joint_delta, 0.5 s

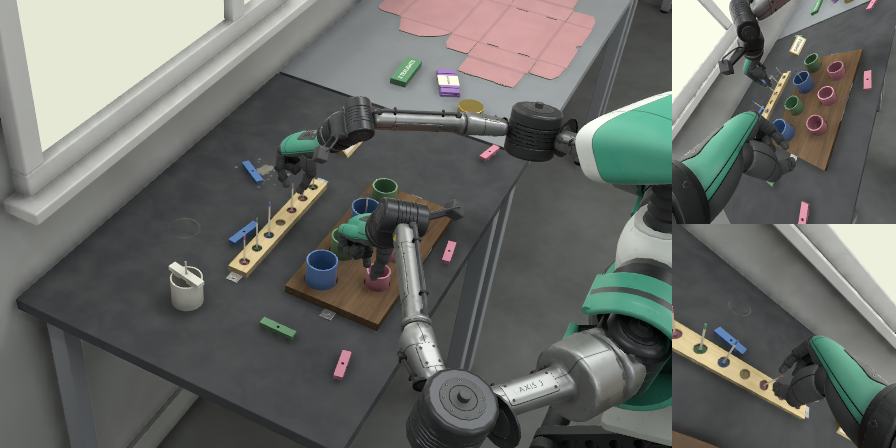R joints 96 15 -74 57 48 -66 44, 754 -71 77, 7 0 -100, 100 -1 7, 6, tips 15 32 124, 16 62 125, 7 43 74, -10 41 66, -21 39 60. L joints 112 62 -86 121 85 -62 22, 501 121 137, 0 0 -100, -76 65 0, 5, tips 15 -32 125, 15 -61 125, 6 -43 75, -10 -40 66, -22 -39 60. Torso joints 156. Base. Camera 88 1191 1191, 31 -70 -65, -89 -46 7

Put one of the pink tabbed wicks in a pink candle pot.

R496500499500495505504499t500500500i500500500m500500500l500500499 L500500500500500500500501t500500500i500500500m500500500r500500500l500500501 B500500500
